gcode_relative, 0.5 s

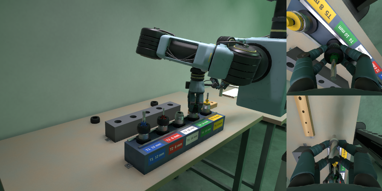R 332 -177 205, 0 0 -100, -100 1 0, 17, tips 19 -16 131, 19 17 131, -19 5 127, -19 -6 127. L 332 38 140, 0 0 -100, -69 72 0, 27, tips 20 21 129, 19 -22 130, -19 -23 130, -19 22 130. Base. Camera -190 835 490, 70 -64 -31, -67 -74 2

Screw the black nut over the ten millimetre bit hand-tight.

T1 G91 G1 X0.0 Y0.0 Z0.0 A0.0 B0.0 C0.0 S2.1
T2 G91 G1 X-0.2 Y0.4 Z-0.3 A-0.1 B0.0 C-17.2 S12.6
